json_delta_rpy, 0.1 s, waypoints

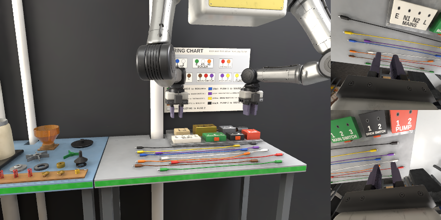R 141 -180 170, -1 -1 -100, 2 -100 1, 26. L 141 180 170, -1 1 -100, -1 -100 -1, 26. Base. Camera -770 379 368, 97 -16 -19, -16 -99 0

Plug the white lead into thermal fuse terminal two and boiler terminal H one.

{"right": {"position": {"x": -24.4, "y": -3.9, "z": -14.3}, "rotation": {"roll": -6.2, "pitch": 7.4, "yaw": 11.6}}, "left": {"position": {"x": -26.2, "y": 7.5, "z": -14.3}, "rotation": {"roll": 6.0, "pitch": 7.7, "yaw": -11.0}}, "base": {"forward": 0.0, "left": 0.1, "turn_left": 0.0}}
